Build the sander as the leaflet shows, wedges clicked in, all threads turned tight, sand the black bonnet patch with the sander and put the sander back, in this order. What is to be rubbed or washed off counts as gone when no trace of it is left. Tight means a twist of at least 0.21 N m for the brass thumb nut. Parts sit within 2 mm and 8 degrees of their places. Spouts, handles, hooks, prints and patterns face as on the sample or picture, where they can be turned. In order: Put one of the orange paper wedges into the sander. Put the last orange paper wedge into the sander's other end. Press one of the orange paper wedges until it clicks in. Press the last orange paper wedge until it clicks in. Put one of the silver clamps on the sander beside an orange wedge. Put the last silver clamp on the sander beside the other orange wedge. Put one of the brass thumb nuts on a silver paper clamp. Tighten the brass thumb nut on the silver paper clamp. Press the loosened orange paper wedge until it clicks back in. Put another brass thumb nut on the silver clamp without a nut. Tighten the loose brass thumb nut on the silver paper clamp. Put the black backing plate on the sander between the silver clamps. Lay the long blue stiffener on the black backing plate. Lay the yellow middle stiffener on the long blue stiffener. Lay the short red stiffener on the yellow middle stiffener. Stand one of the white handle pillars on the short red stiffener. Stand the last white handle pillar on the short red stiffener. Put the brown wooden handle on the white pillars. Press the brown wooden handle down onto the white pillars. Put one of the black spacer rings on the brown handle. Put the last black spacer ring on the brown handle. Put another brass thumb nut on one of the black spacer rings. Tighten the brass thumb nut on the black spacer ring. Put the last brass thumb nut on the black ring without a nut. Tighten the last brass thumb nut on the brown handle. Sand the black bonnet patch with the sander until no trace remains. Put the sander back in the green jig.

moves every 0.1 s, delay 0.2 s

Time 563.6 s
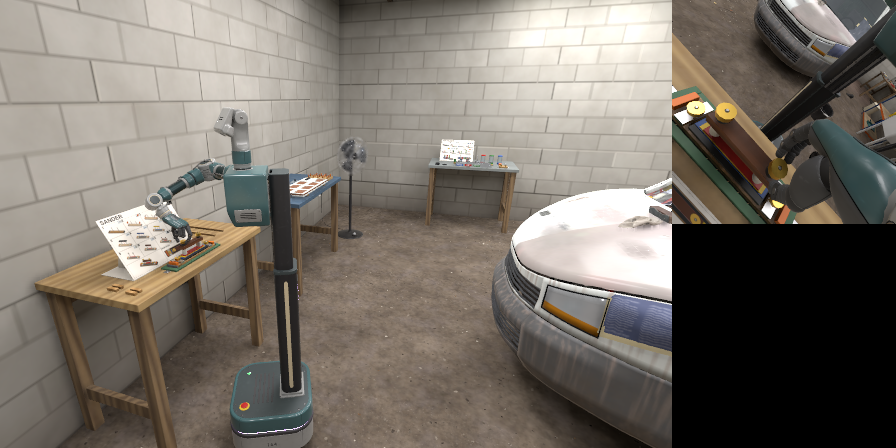C519 R314664660500600500600500498030t515524624i523569626m506569625r490540566l478540559e339588713

hold
hold
R502499499t500505500i500494500m500495500
R502499499
R502499499t500505500i500494500m500495500
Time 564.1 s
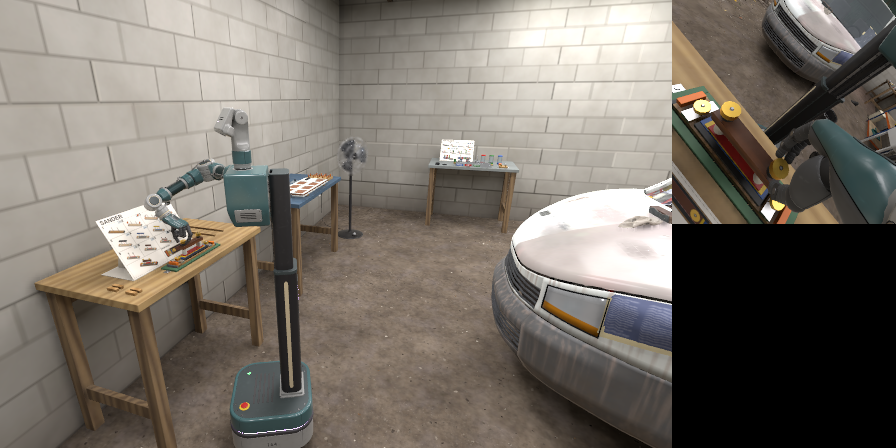C519 R314664661500600500600500500030t515524624i523569626m506569625r490540566l478540559e338588713

Rt500502500i500500499m500495500
R501499498500501500500t500501500i500497499m500499500
R501499499500505500500t501509497i499493498m500497498r500500499l501500499
R501499499500523500500t501517495i499490498m500494497r500500497l501500497e510498511
R501499500500544501500t502519494i499489497m500492497
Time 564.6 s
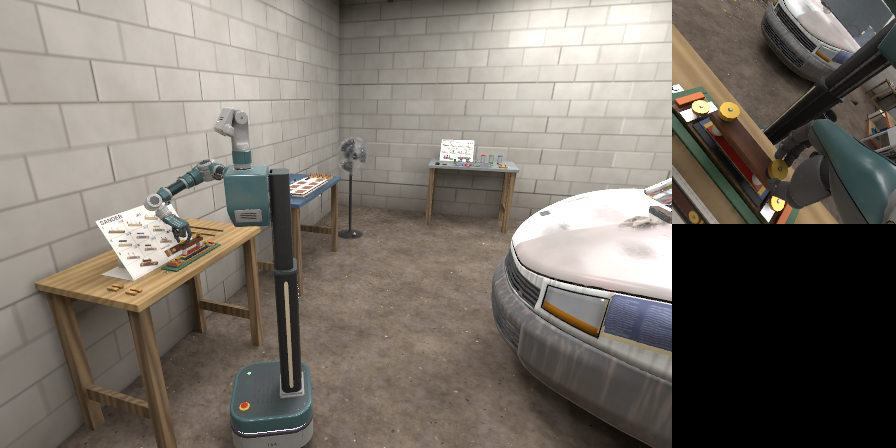C519 R314664660500600500600500499022t515528625i524565626m506564626r490540566l478540559e338588713

R501499500500556500500i498489497r500500497l500500497
R501499501500559500500i498488497m499492497r500500497e538500531
R502499500500559500500t504520493i498487496m499491496r500500497l500500498
R502499500500560500500r500500497l501501498
R503499500500559500500t505521493r500501497l501501498
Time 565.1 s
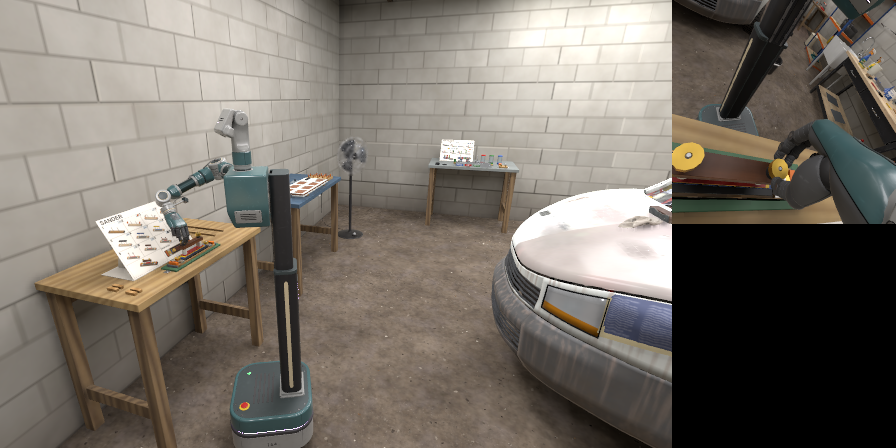C519 R314664661500600500569500428018t513530624i524564626m506563625r490540561l479540555e350588723

R503499500500558500500i497488496l500501498
R503500500500552500500
R503500500500546500500t506521493r500501498l500501498
R503500500501541500500
R503500500501538500500
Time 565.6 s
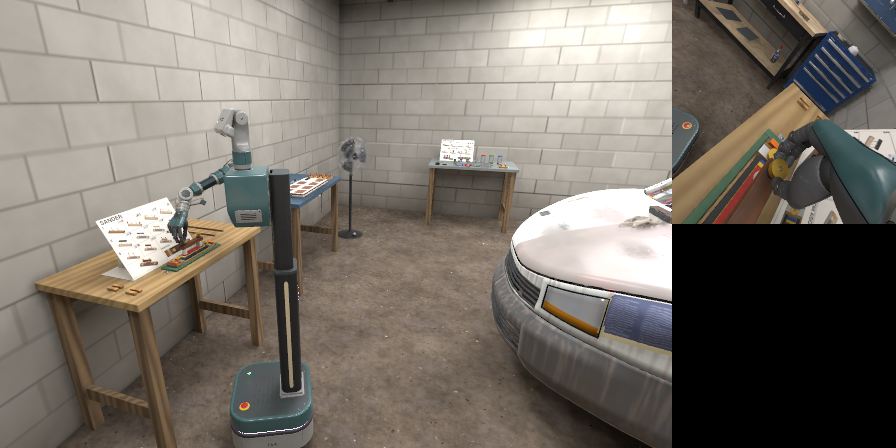C519 R314664661500600500480500402018t513530624i524564626m506563625r490541558l479541552e372589735

R504500499501535500500r499501499
R504500499501534500500
R503500499501534500500
R503501499501535500500
R503501499501536500500
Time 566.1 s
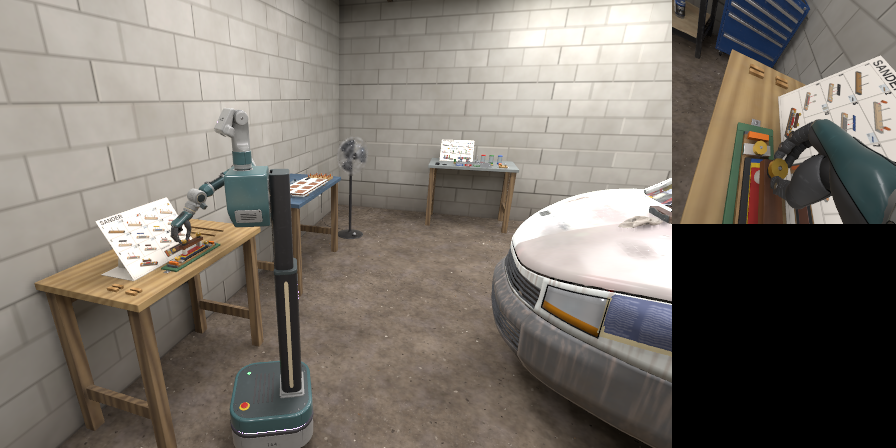C519 R315664661500600500426500432018t515530624i524564626m506562625r490542556l479542551e382589738

R503501499501539500500
R503501499501545500500e467502490
R502501498502551500500
R502501498502556500500
R502501498502558500500
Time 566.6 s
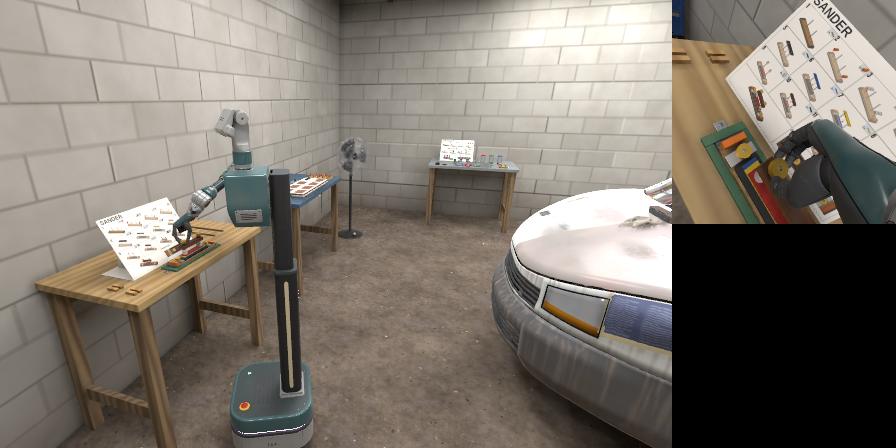C519 R315664661500600499400500495018t515530624i524565626m506562624r490542556l479542551e375590736

R503500498502559499500
R502500497502559499500
R502500497501560499500e459516463
R502500497501554499500
R501500498502534499500
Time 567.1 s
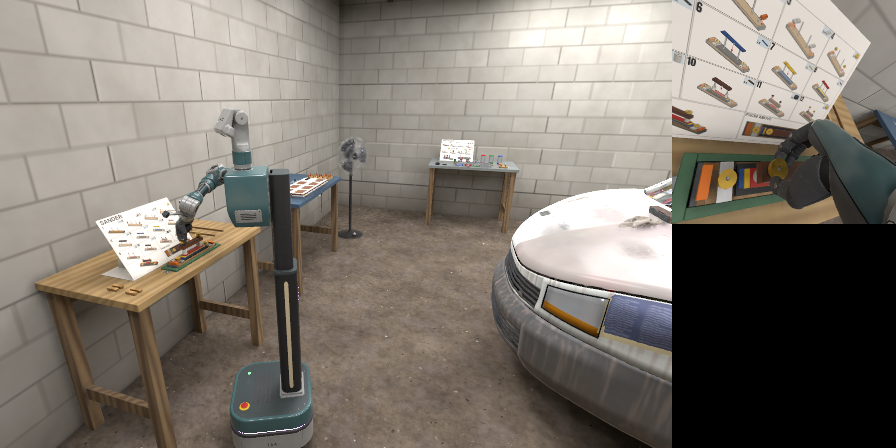C519 R315664661499600499441500581018t515530624i524565626m506562624r490542556l479542551e347596721

R501500498502514499500
hold
R502500499500500500500
hold
Rt504519494m500493498r500501500
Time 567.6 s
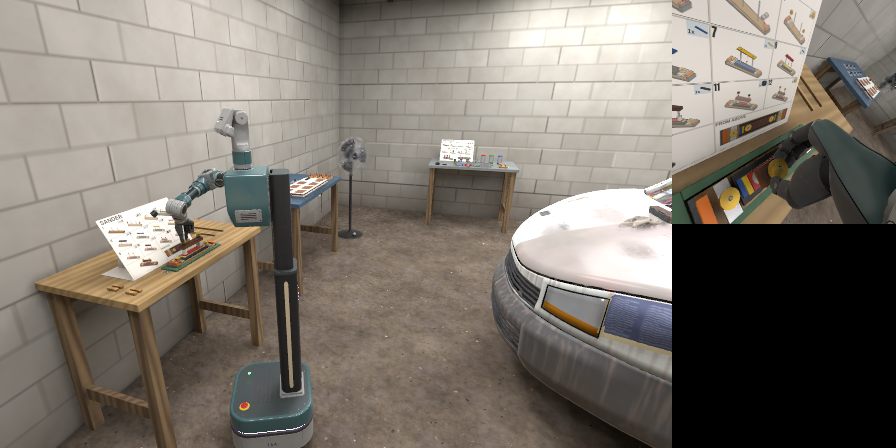C519 R315664660500600500479500598018t515530624i524564626m506562624r490542556l479542551e339600712

Rt502509498i499493499m500497499
Rt499500500i500501500m500500499r500499500
R501500498500499500500t500499500m500501500r500499500
Rt500499500i500501500m500501500
R501500499500485500500t500498500i500502500m500502500
R501500500500464500500t500497500i500503500m500503500
R502500501500447500500t500497500i499503500m500504500e529482531
R502499501499442500500
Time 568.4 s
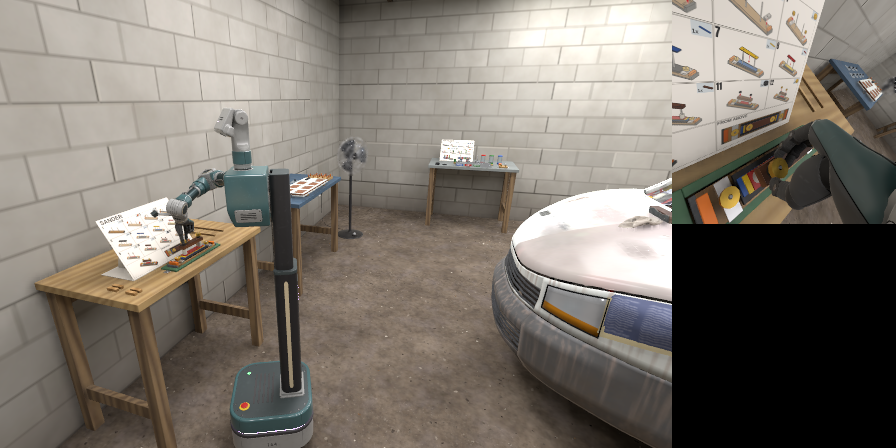C519 R315665660500600500472500596023t515528624i524568626m506565625r490541556l479542551e340600713

R502499500499441500500m500501500r500500501l500499501
R501499500499441501500t500499500i500500499r500499502
R501499500500442501500i500499499r500499506l500498505
R500498500499445501500m500501500r500499504l500499503
R500499499499449501500r500500503
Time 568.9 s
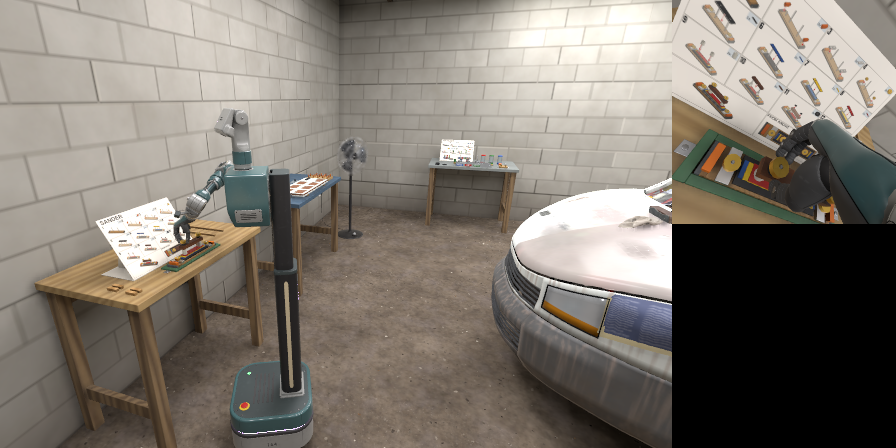C519 R315665661501600500405501532029t515525624i523570626m506568625r490541557l478541552e360593730

R499499500499456501500r500500502l501500502
R499499500499462501500
R499499499499464500500r500500502
R500499499499465500500l500500502
R500499499499466500500r500500502
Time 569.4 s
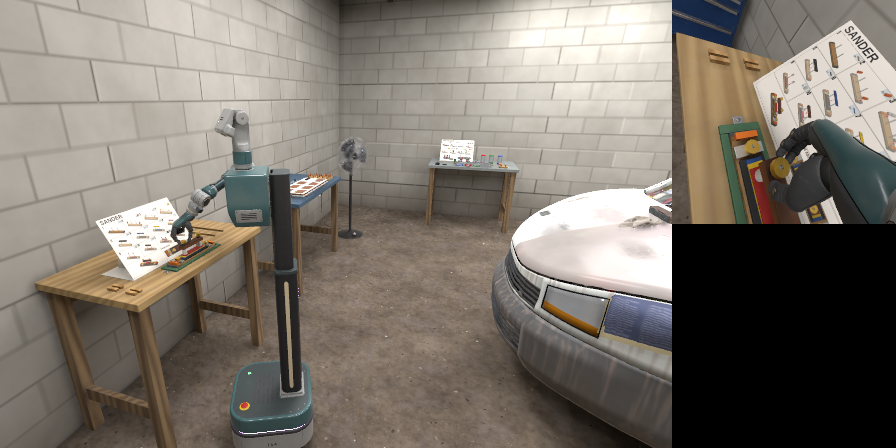C519 R315665661500600501412501452030t515525624i523570625m506569625r490540563l479540556e380589737

R500499500499466501500
R500499499500464501500l500500501
R500499498500461500500r500500501e479498495
R501499497499459500500
R500499497499454500500
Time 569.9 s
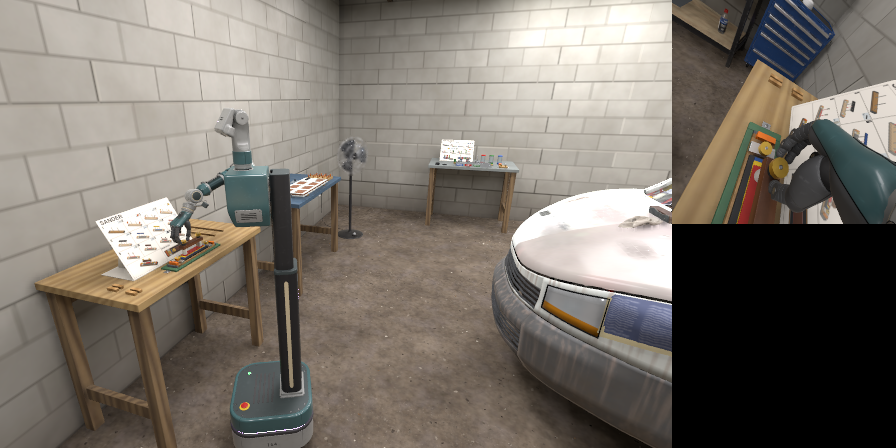C519 R314665662500600501454500411030t515525624i523570625m506569625r490540565l479540559e379589737

R501500498500448500500
R500499498500443501500e453498479
R501499498500441501500
R501498498500440500500
R502499497500440500500e455500468
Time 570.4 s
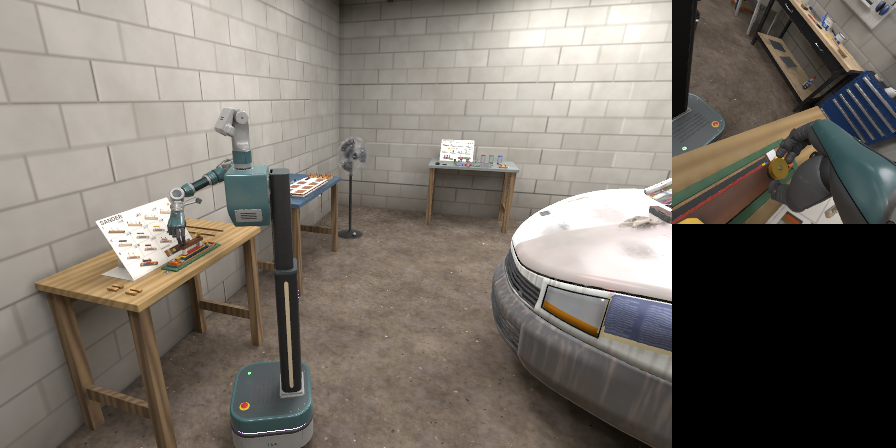C519 R314665661500600500534500406030t515525624i523570625m506569625r490540566l478540559e362589731

R502500498500440500500
R502500499501441501500
R502500499501455500500e476497477
R501500499501476500500
R501500500
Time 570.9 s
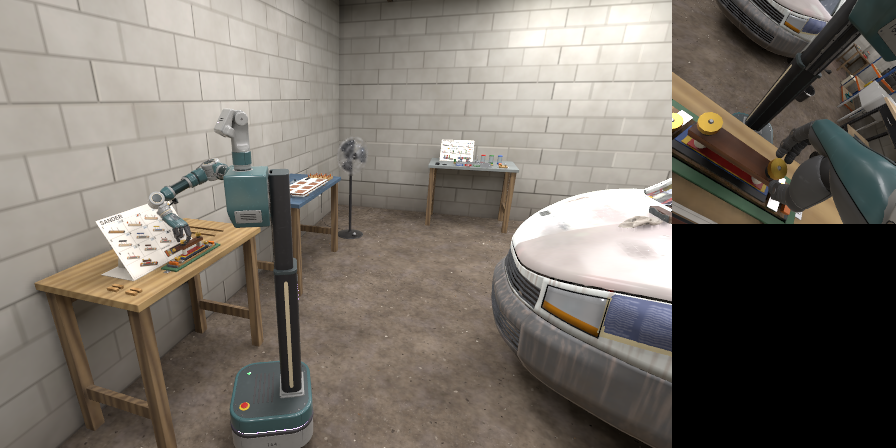C519 R314664660500600499598500480030t515525624i523570625m506569625r490540566l478540559e341588716

hold
hold
R502500499500501500500t500503500i500497500m500498500
R502500499500502500500t500505500i500496500m500496500
Ri500496500
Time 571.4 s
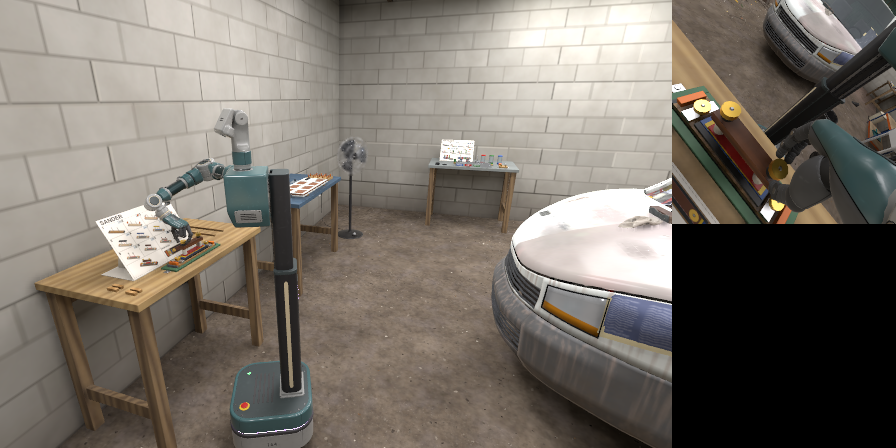C519 R314664661500600500600500501030t515525624i523570625m506569625r490540566l478540559e338587713

Rt500499500i500495500m500496500
Ri500495500m500496500
R502499500500505500500i500501500m500496501
R501499500500524501500m500498500
R500500500501544500500t501509498i500495499m500498499r500500499
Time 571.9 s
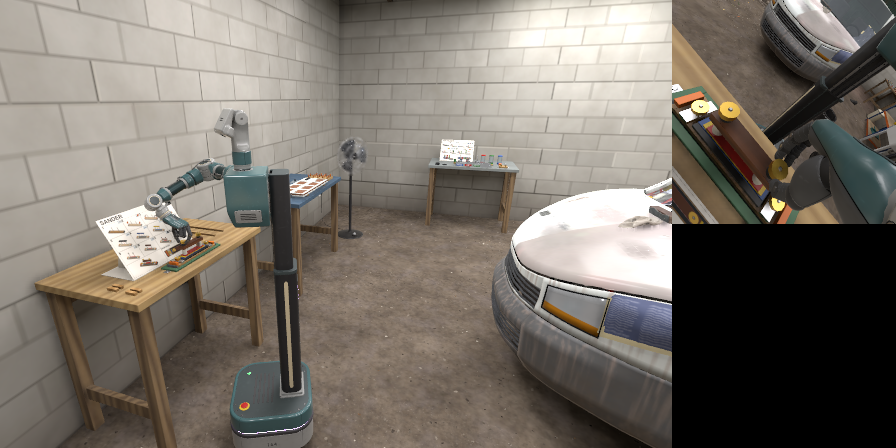C519 R314665661500600500600500499023t515526624i524564626m506564625r490540566l478540559e338588713

R500500501501556500500t502516496i499490498m500494497r500500497l501500498e533503529
R501500501500559500500t502522493i498487496m500490495
R501499500500560501500t503520494r500500497l501500497
R502499500500560500500t504520494m500489496r500500497e547498530
R502499500500560500500t505520494r500500497l500500498
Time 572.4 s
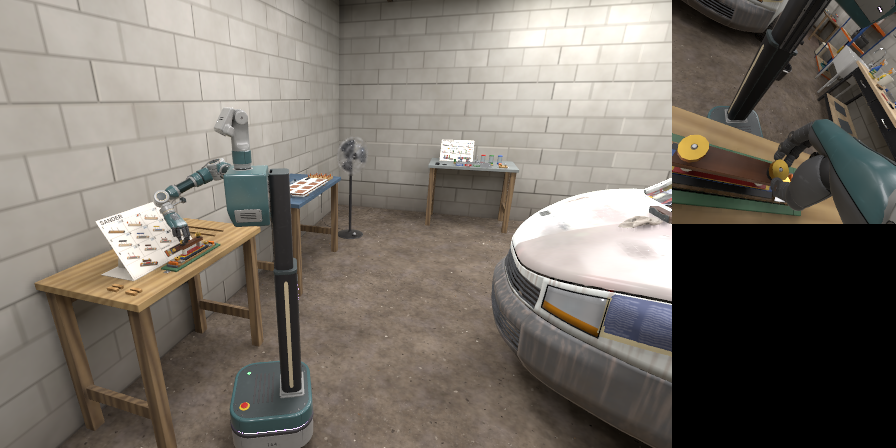C519 R314665661500600501576501435019t513529624i524563625m506563625r490540563l479540557e350589723

R502499501500558500500r500500497l500500498
R503500501500552500500
R503500501500546500500t505519494m499489495r500501497l500501498
R503500501500542500500
R503500500501538500500
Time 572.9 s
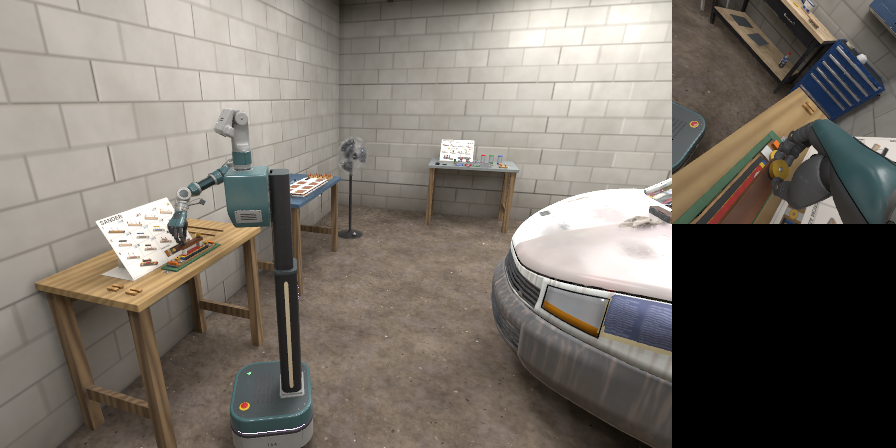C519 R314665661500600500488500401019t513530624i524564625m507564626r490540559l479540554e372589735

R504500500501536500500i498486496r499501499l500501498
R503501500501534500500
R504501500500535500500
R504501500501535500500r500501499
R503501500501536500500
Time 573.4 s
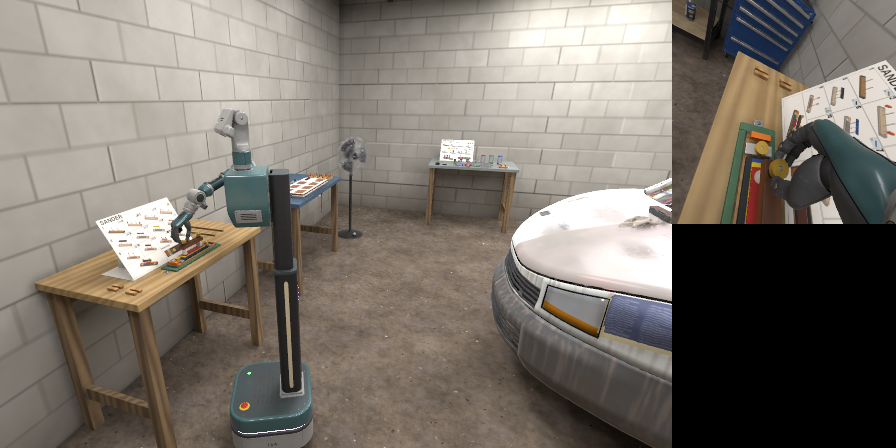C519 R315665661500600500430500429018t515531624i524564626m506564625r490541557l478541551e382589738

R503501500501539500500
R503501500501546500500e468505490
R503501499501552500500
R503501499502556500500e440510474
R503501499502558499500
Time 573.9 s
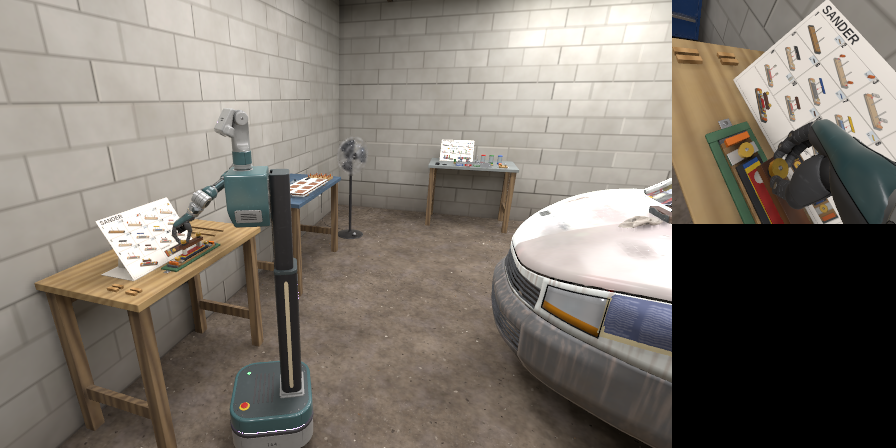C519 R315664661500600499401500486018t516531624i525565626m506563625r490542556l478542551e375590736

R503501499502559499500e439513461
R503501498501560499500
R502500498501560499500
R502500498501554499500e472516471
R502500498502534499500t501519494m500491497r500501500
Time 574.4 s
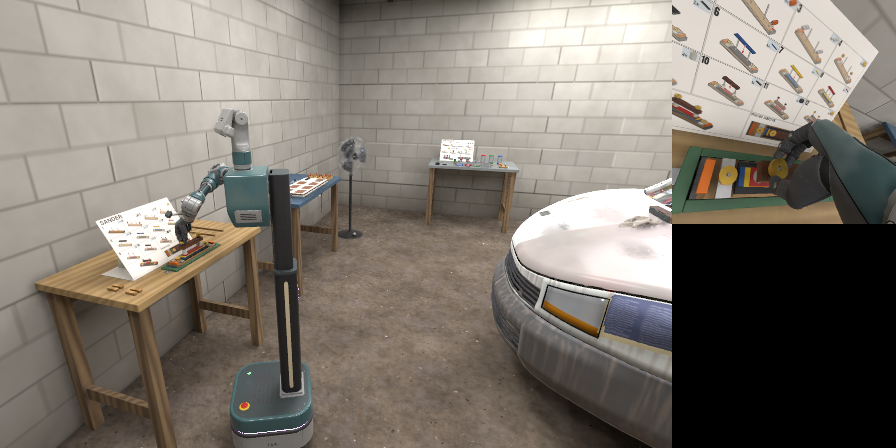C519 R315665661499600499434500575018t516530624i525564626m506562625r490542556l478542551e347596720

R503500499501514499500
hold
hold
hold
Rt501519494m500492497
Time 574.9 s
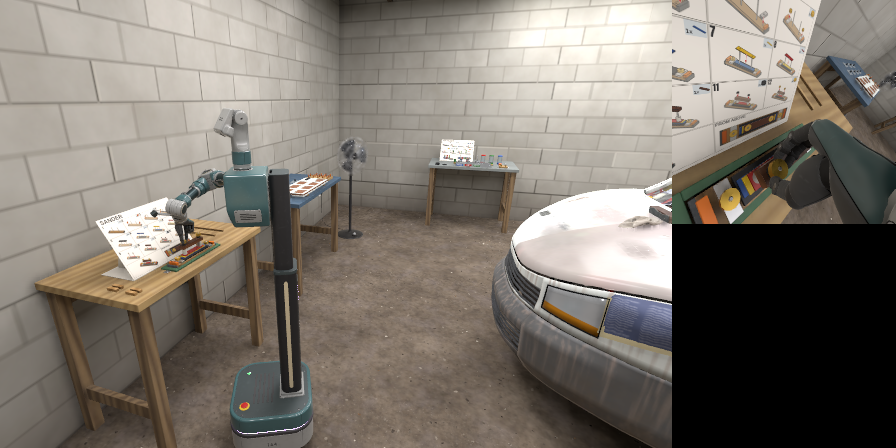C519 R315665660499600500480500598018t516530624i525564626m506562625r490543556l478542551e340601713

Rt500509497i498494498m500496498
R502501499500499500500t500499500i500501500m500499500
Rm500501500
R502501499500495500500t500499500i500501500m500502500
R502500499500476500500t500498500i500501500m500502500
R502500500500455500500t500497500i500502500m500503500e521486523
R502499500500443500500t500496500i499504499m500505500r500498504l500499501
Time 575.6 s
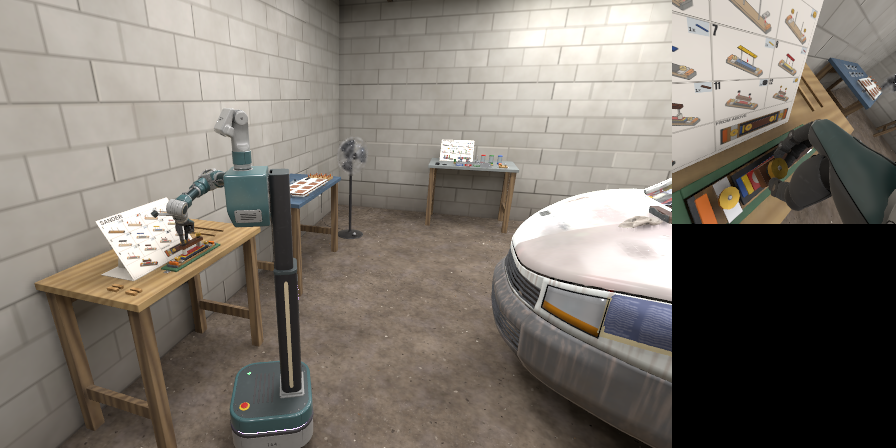C519 R315665661500600500475500597023t516527624i525567626m506564625r490543556l478542551e340601713

R501499500500441500500t499498500r500499503l501498505
R500499500499441501500i499501500r500497504l500499504
R500499500499441501500r500499505l500499503
R501498500499443501500l500500502
R500498499499446501500r500501503
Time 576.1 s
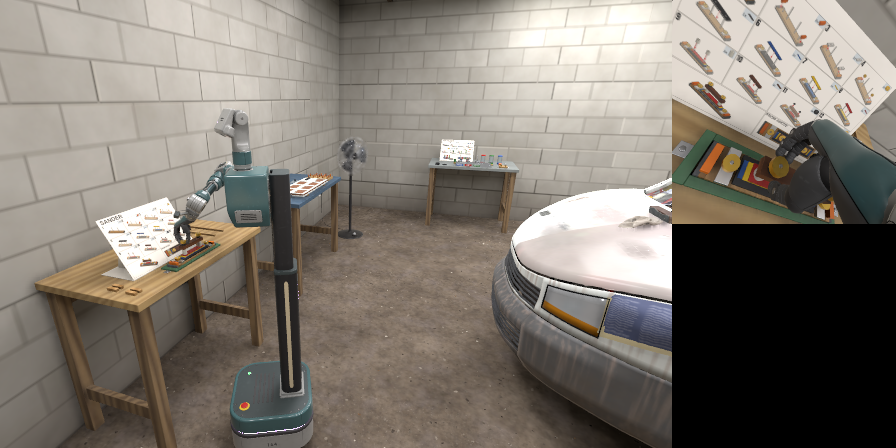C519 R315665661500600500406500535031t515524624i524570625m506569625r490540561l478540555e357594727

R500499499499452501500r500500502l501500502
R499499499499458501500i500498499r500500502
R499499499499462500500l500500502
R499498500499465500500
R499499500499466501500
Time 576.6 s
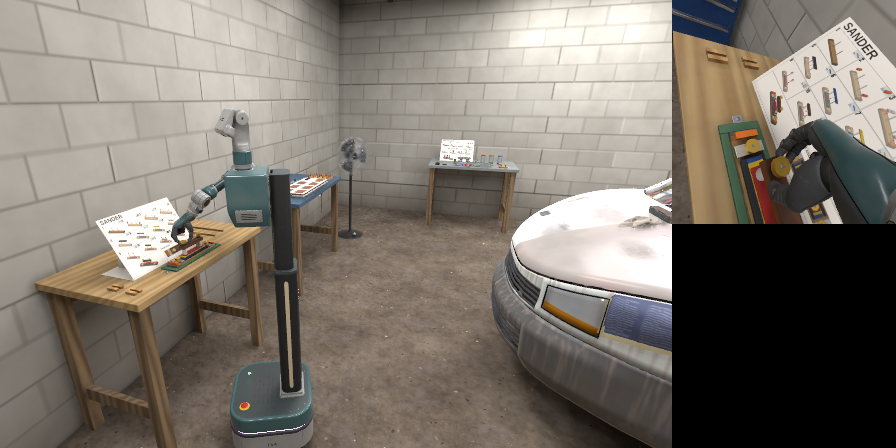C519 R315665661500600501411501454031t515524624i524569625m506570625r490540565l479539558e380590737

R500499500499466501500l501500501
R500499499500465501500
R500499498500463500500e484497496
R501499498500461500500i500499501
R501499498499458500500e472498492
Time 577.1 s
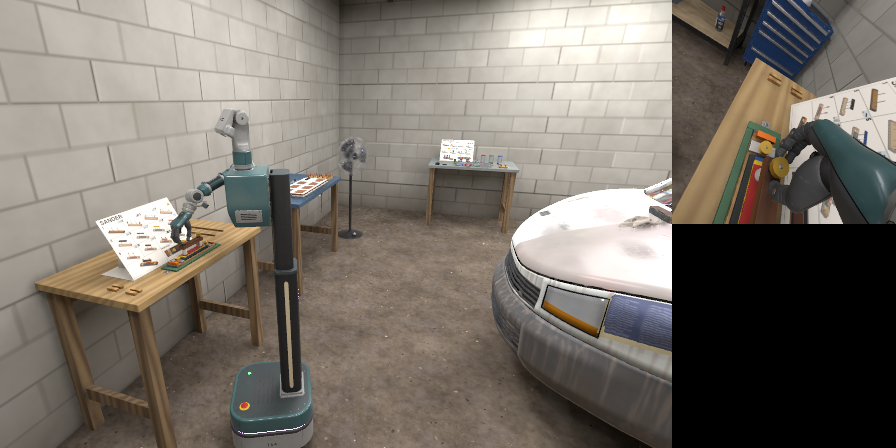C519 R315665662500600501452500412031t515524624i524570625m506570625r490540566l479540559e380589737

R501500497499451500500
R500498497499445501500
R501499497500441500500i500500499e452500477
R501499498500440500500
R501499498500440500500
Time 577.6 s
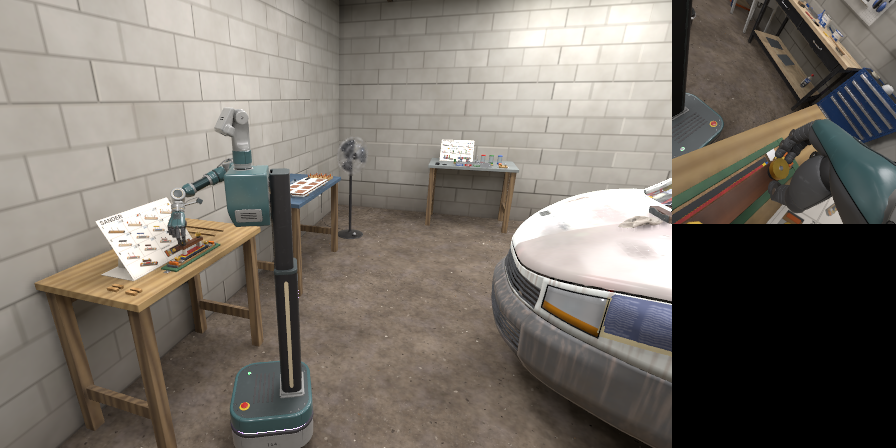C519 R314665661499600500531500405030t515524624i524569626m506570625r490541566l479540559e365589732

R502500498500441500500e457500468
R502501498501441500500
R502500499501444501500
R502500499501463501500
R502500500501484500500
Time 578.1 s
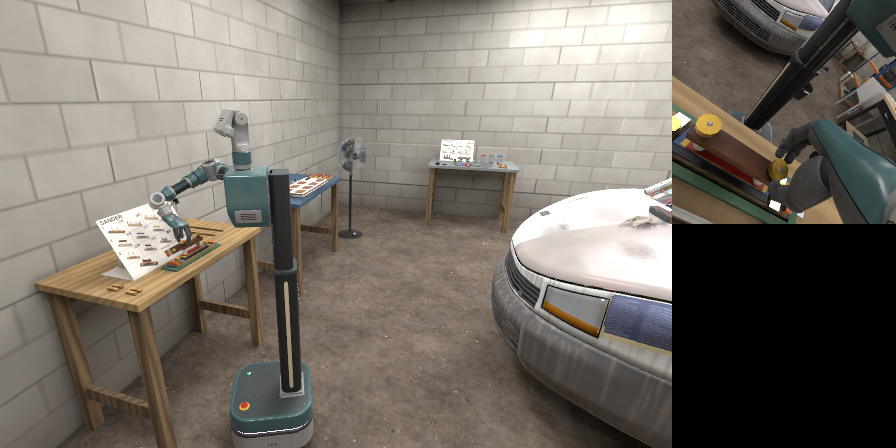C519 R314665660500600500597500477030t515524624i524569625m506570625r490541566l479540559e343589718

R501500500e497497497
R501500499500500500500
hold
R501500499
Rt500504500i500496500m500495500
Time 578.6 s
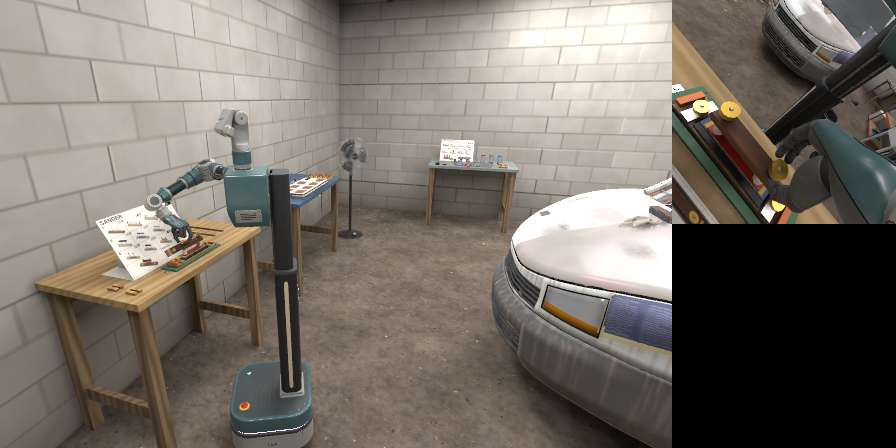C519 R314665660500600500600500500030t515524624i524569625m506570625r490541566l479540559e338588713

R501499499
R501499498t500504500i500496500m500495500
Rt500504500i500496500m500495500
R500499498500501500500t500504500i500501500m500495500
Rt500499500m500497500
R501500499500513500500t501511497i498493498m500495497r500500499l500500499
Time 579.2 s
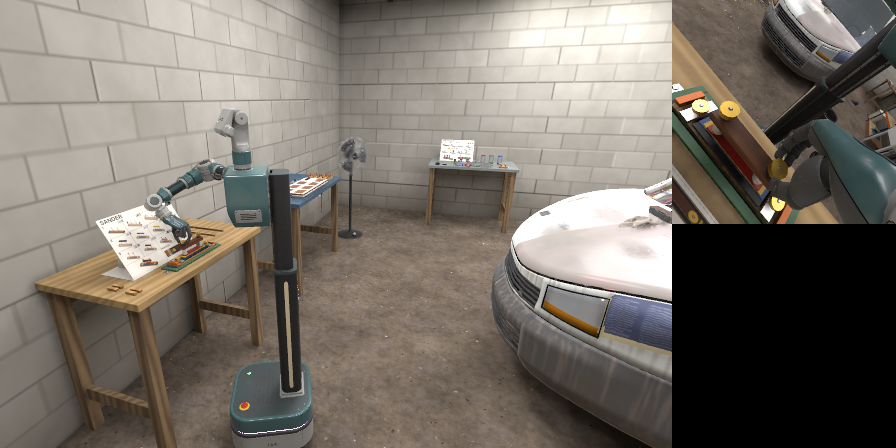C519 R314665660500600500600500500022t515528624i524566626m506564626r490541566l479540559e338588713

R501500500500534500500t502520494i498487497m500490495r500500497l500500497
R501500501500552500500t502522493i498487497m500489495e530502528
R501499501500559500500r500500497l501500497
R502499501500559500500t504524491i498486496m499488495r500500497
R502499500500559500500t505527489i498485495m499487494l500500498
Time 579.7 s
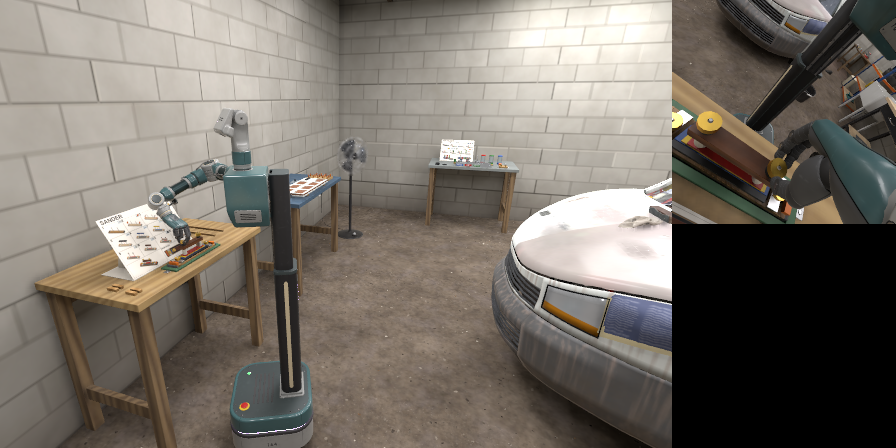C519 R314665660500600500592500461018t514530624i524565625m506561625r490540563l479540557e344589719

R502499500500559500500t506531487i497484494m499486493r500500497l500500498
R503500500500560500500t506530487i497484494l500500498
R504500500500556500500r500501497l500501498
R504500499500549500500l500501498
R504500499501543500500
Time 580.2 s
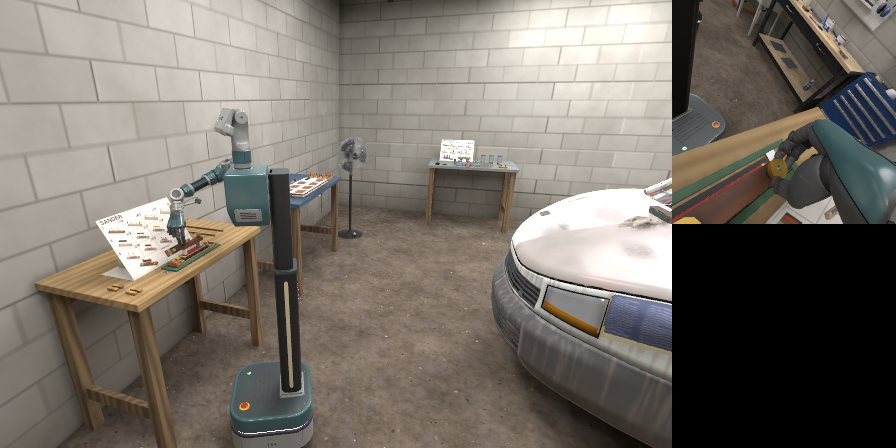C519 R314665661500600500515500401017t514531624i524564625m505561625r490540559l479540554e366589733

R503500499501540500500i498483494r499501499l500501499
R504500498500537500500
R504500498500534500500
R504501498500534500500m500486494r500501499
R503501497501535500500
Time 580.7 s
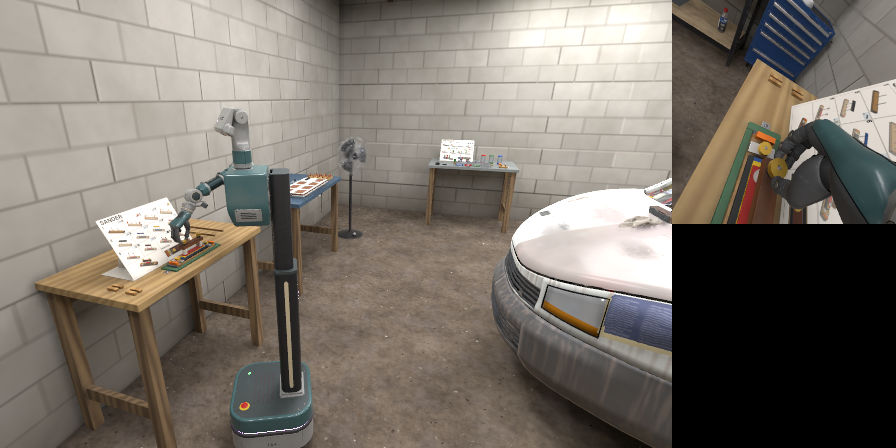C519 R314665661500600500443500418016t514531624i525564625m505561625r490542557l478541551e380588737

R503501497501536500500
R503501497501536500500
R503501497500541500500
R503501496500548500500t508530488i496483494r500501499e461507487
R503501496501554499500e446508479
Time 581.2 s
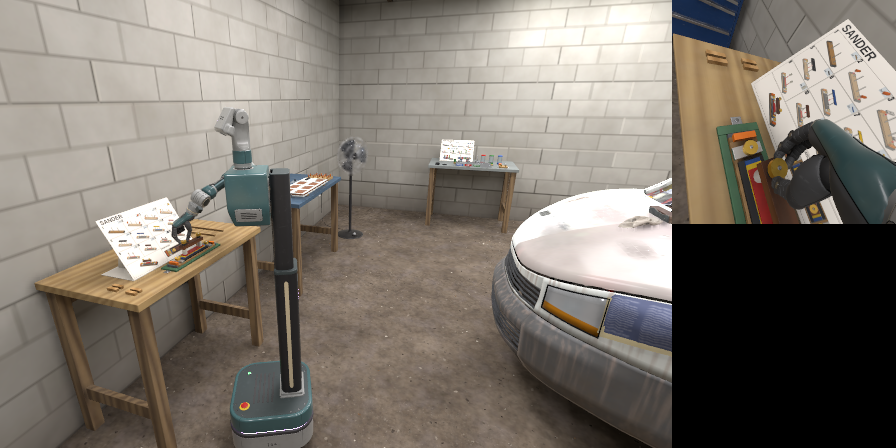C519 R315665661500600500407500464016t513531624i525564625m506561625r490542556l478542551e379589737

R503500496501557499500e438510470
R503501495501559499500e438515463
R502501495502559500500e443516460
R501500496502559499500e454517462
R501500496501559499500e465516466
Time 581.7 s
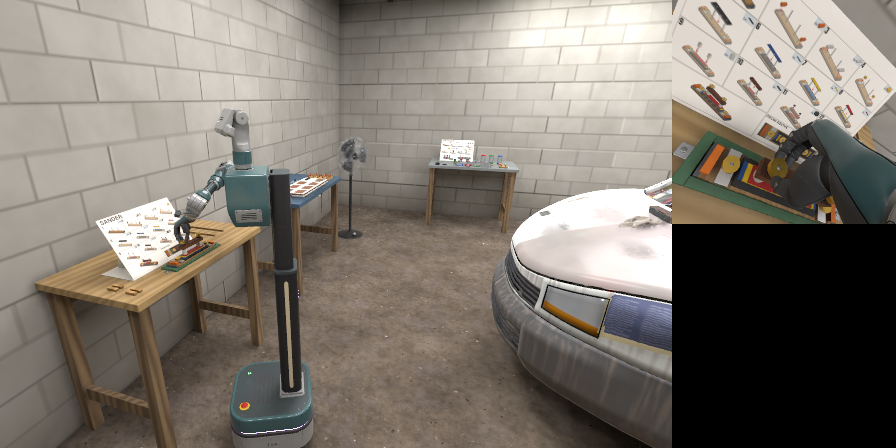C519 R315665661500600499414500552017t515531624i523565625m506561625r490543556l478542551e355594726

R501500497501545499500t506530487m500488495e477509475
R501500498501523500500
R501500498501507500500
hold
hold
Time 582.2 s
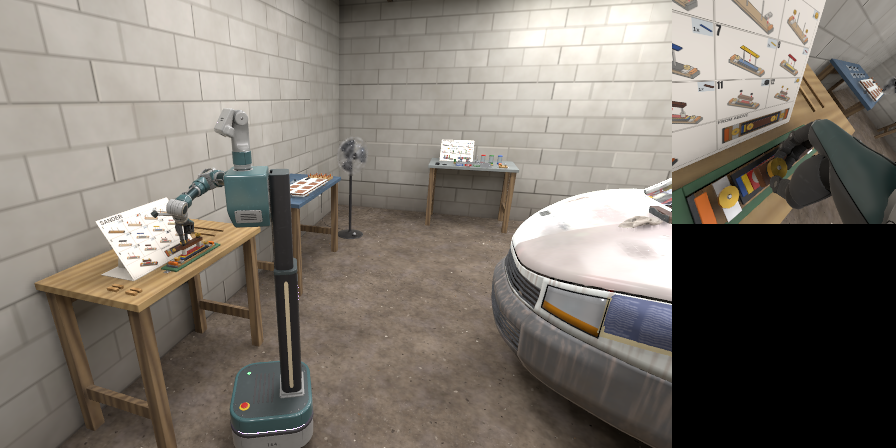C519 R315665660499600500478500598017t515531624i523565625m506560625r490543556l478542551e339600712

Rt503522492i499487496m500491496
R500500499500499500500t501506498i500496499m500497499
Rt500499500i500501500m500501500
R500500499500495500500t500499500i499501500m500501500
R501500499500479500500t500499500i499502500m500502500
R501500499500461500500t500498500i500502500m500502500
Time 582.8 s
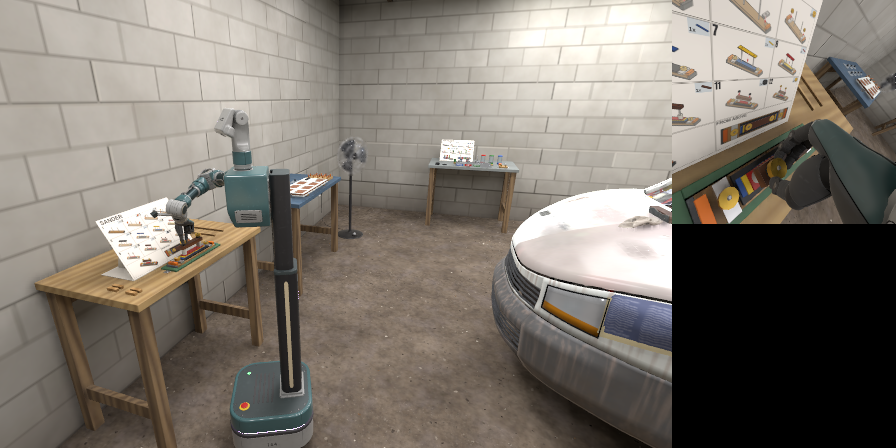C519 R315665660500600500479500598019t516529624i524565626m506561625r490543556l478542551e339600712

R502500500499450500500t500495500i500505500m500507500r500499502l500499502e529485529
R502499500499447500500i500505500m500508500r500498504
R502499500499446501500t500498500i500502500r500497505l501498505
R501499500500447501500i500499500m500501500r500499506l500499503
R501499500500447501500i500497500
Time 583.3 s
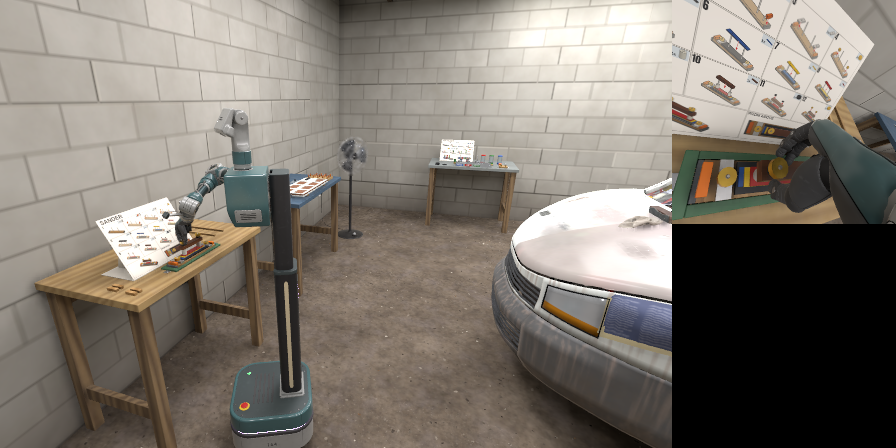C519 R315665660500600500426501567031t515524624i523571626m506569625r490542558l478541553e349595722

R501499500500448500500r500500504l500500502
R501499500499451501500r500500502
R500500500499455500500r500500502
R500500499499459500500r500500501l501500502
R499499499499463500500
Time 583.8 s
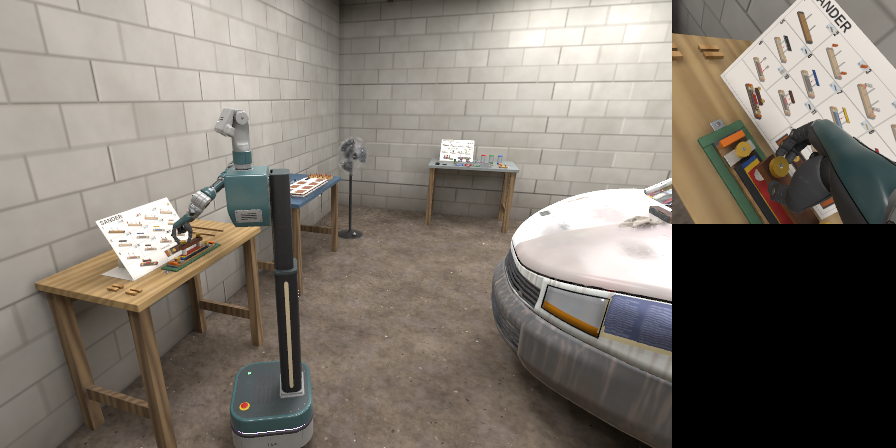C519 R315665661500600501401500483031t515524624i523570626m506570625r490540565l478539557e374590736

R500499499498466500500i500498499
R500499500499466500500i500499500
R500499499499466501500
R500499499500466501500
R500499498500469501500
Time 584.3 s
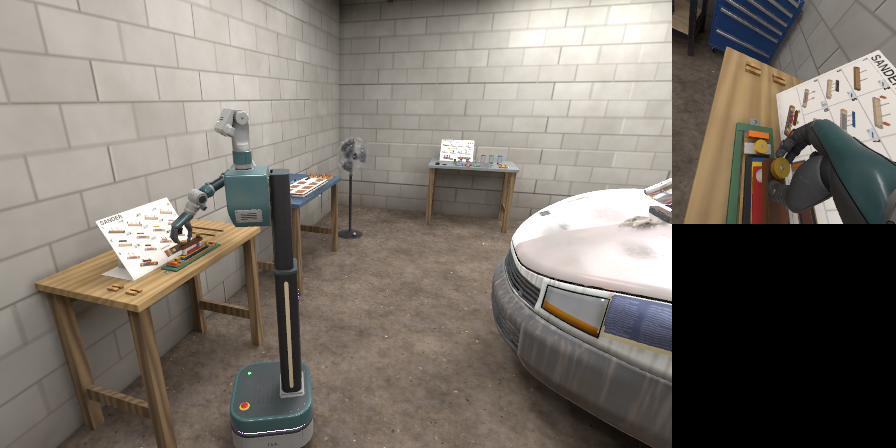C519 R315665661501600500431501428030t515524624i523569625m506570625r490540566l479539559e381589738

R501499498500481500500
R502500498499492500500i500500499
hold
R502499499500500500500
hold
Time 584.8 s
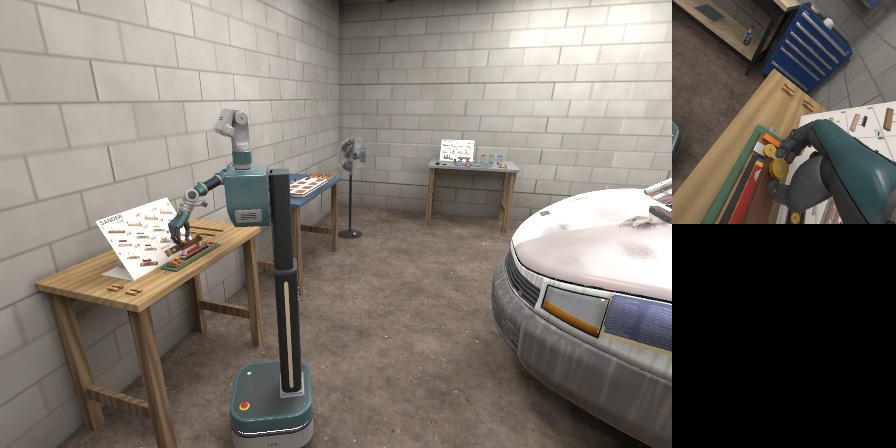C519 R314665661500600500465500406030t515524624i523569625m506570625r490540566l479539559e377589737

hold
R500500498m500499500
R499500498t500504501i500497501m500495500
R499499498500501500500
R500499499t499505500i500496500m500495500
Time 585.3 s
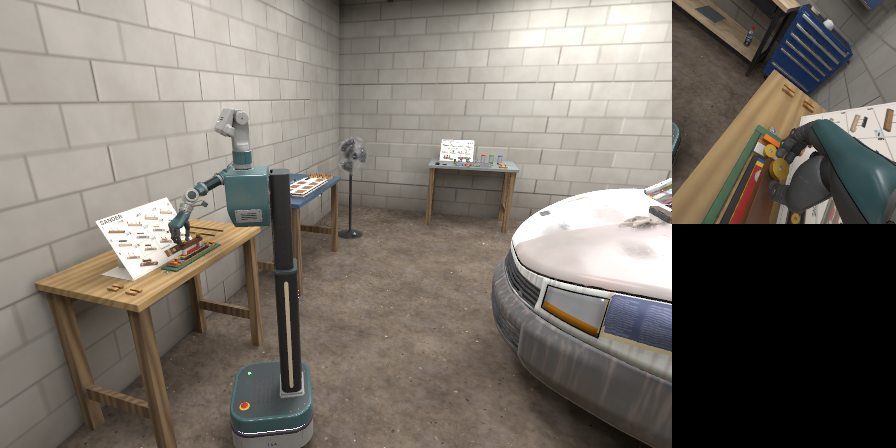C519 R314665661500600500465500406030t515524624i524569625m506570625r490540566l479539559e377589736

Rt499506500i500494500m500495500
R502500499501503500500t500501500i500498500m500495500
R502500499501514500500t500503499i500498499m500499499
R502500500501525500500t501515495i499492497m500495497r500500499l500500499
R503500500500532500500t503526491i498487496m500490495r500500497l500500497
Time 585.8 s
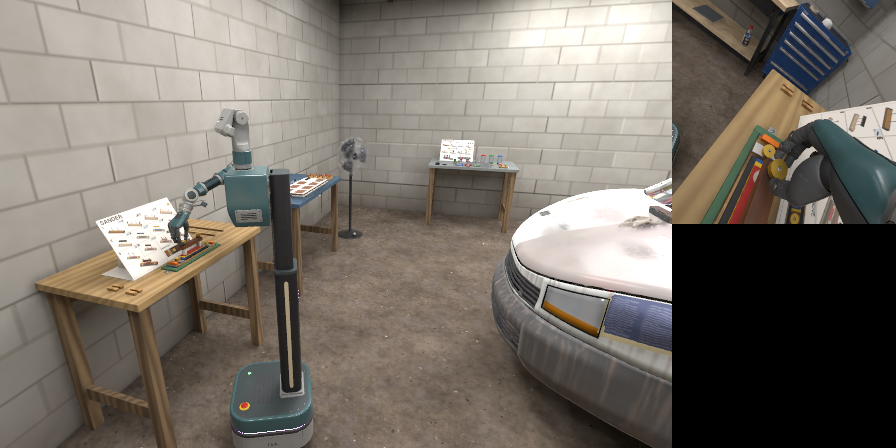C519 R314665661500600500463500407021t515528625i524566626m506563626r490540566l479539559e376589736

R503500499500533500500
R502500498500534500500t505524492i498486496m500488495r500500497l501500498
R502500498500535500500t506526490i497485495m499487494r500500497l501501498
R502500498501536500500t507530488i497484494m499485493l501501498
R502500498501541499500t508531487i497484494r500500497l500500498
